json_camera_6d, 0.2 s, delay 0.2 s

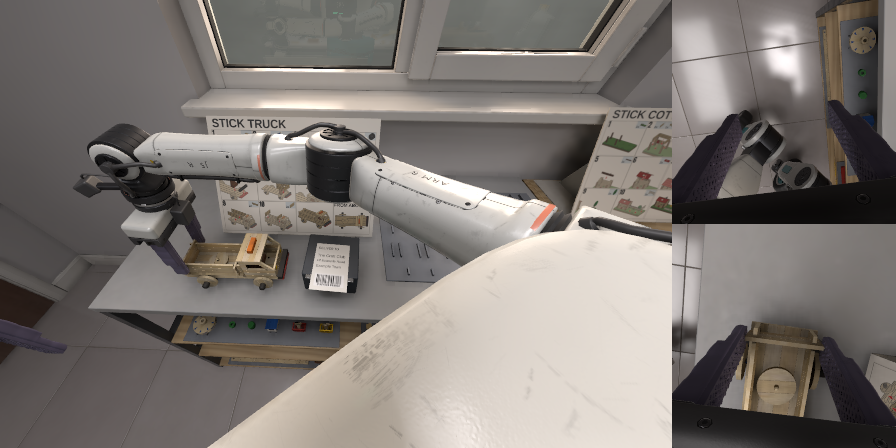R -332 67 511, -14 65 74, 3 -75 66, 73. L -404 210 283, 0 67 74, 3 -74 67, 86. Base. Head -33 49. Camera 498, 0 -66 -75
{"right": {"position": [-0.332, 0.067, 0.511], "rotation": [-0.990, -0.111, -0.084, 0.028, -0.749, 0.662], "gripper": 0.073}, "left": {"position": [-0.404, 0.210, 0.283], "rotation": [-0.999, -0.026, 0.022, 0.034, -0.742, 0.670], "gripper": 0.086}, "base": [0.000, 0.000, 0.000], "head": [-0.578, 0.850]}

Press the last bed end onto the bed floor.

{"right": {"position": [-0.332, 0.070, 0.514], "rotation": [-0.990, -0.111, -0.084, 0.028, -0.749, 0.662], "gripper": 0.063}, "left": {"position": [-0.404, 0.210, 0.283], "rotation": [-0.999, -0.026, 0.022, 0.034, -0.742, 0.670], "gripper": 0.086}, "base": [0.000, 0.000, 0.000], "head": [-0.578, 0.850]}
